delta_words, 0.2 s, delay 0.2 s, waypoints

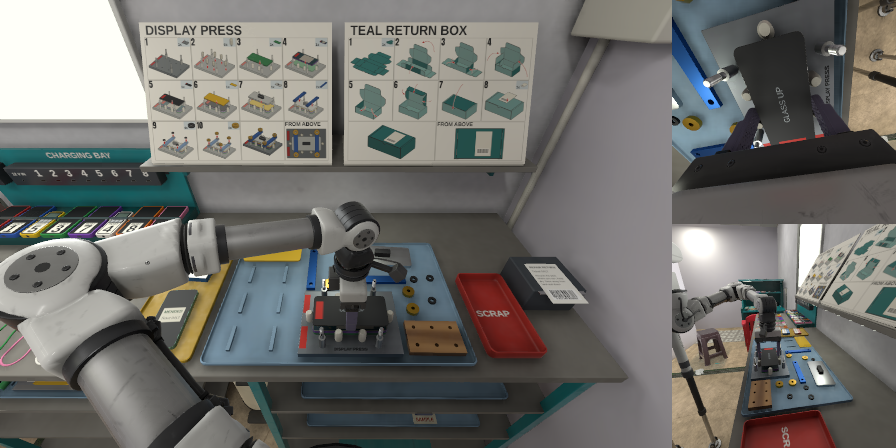R 30 500 346, 0 100 0, 0 0 -100, 73. Base. Head 0 38. Camera 562, 0 62 79, 100 0 0

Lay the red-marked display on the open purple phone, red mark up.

R left 1 down 8 tipaway 0 close 5 B500500500
